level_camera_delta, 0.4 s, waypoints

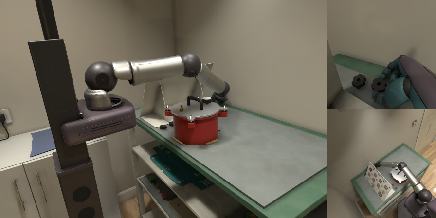R 274 446 1357, -45 70 56, 76 -3 65, 17, tips 15 25 124, 15 69 125, 6 44 64, -10 41 57, -22 41 52. Base. Camera 471, -3 33 94, 100 8 0

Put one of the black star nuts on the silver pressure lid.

R533479442500500500486t502520494i503480494m500501498r500500500l500500499 B500500500
